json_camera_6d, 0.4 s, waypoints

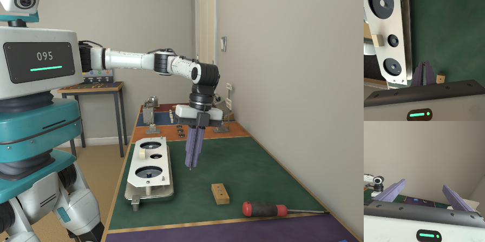R -208 -187 285, 100 2 7, 6 18 -98, 128. L 28 122 740, -14 96 22, 95 7 30, 8. Base. Camera 395, -3 -96 -29
{"right": {"position": [-0.208, -0.187, 0.285], "rotation": [0.034, -0.983, -0.182, 0.062, 0.184, -0.981], "gripper": 0.128}, "left": {"position": [0.028, 0.122, 0.740], "rotation": [-0.279, -0.255, 0.926, 0.950, 0.067, 0.305], "gripper": 0.008}, "base": [0.000, 0.000, 0.000]}

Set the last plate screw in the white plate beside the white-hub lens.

{"right": {"position": [-0.208, -0.187, 0.286], "rotation": [0.035, -0.983, -0.182, 0.061, 0.184, -0.981], "gripper": 0.128}, "left": {"position": [0.004, 0.106, 0.769], "rotation": [0.196, -0.169, 0.966, 0.967, 0.199, -0.161], "gripper": 0.000}, "base": [0.000, 0.000, 0.000]}
